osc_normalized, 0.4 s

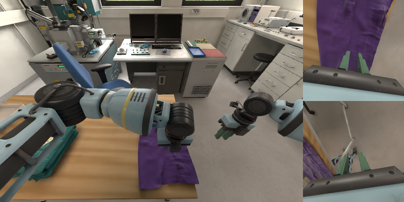R 434 -327 45, -8 19 -98, 0 -98 -19, 30. L 375 -76 70, 5 0 -100, 2 -100 0, 23. Base. Head 0 45. Camera 195 0 515, 71 0 -70, 0 -100 0

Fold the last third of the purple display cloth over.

[-0.418, -0.046, -0.067, 0.246, 0.081, 0.024, 0.35, 0.442, -0.010, -0.003, -0.003, -0.065, 0.023, 0.48, 0.000, 0.000, 0.000, 0.000, 0.000]
